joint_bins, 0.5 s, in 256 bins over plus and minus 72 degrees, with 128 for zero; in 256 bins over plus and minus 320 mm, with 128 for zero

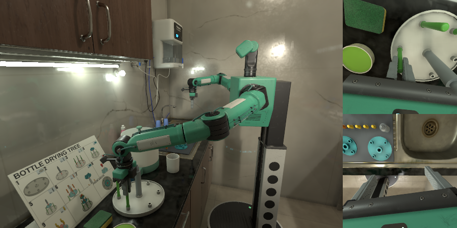R joints 126 76 -123 126 -82 87 -133, 436 -379 291, 0 0 -100, 0 -100 0, 110. L joints 75 56 -86 51 89 -77 -15, 663 620 107, 1 0 -100, -17 -98 0, 11. Torso joints 757. Base. Camera 357 1268 609, 16 -96 -23, -99 -16 -2

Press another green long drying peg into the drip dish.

128 127 128 128 128 128 128 255 127 127 128 126 128 129 127 0 128 128 128 128
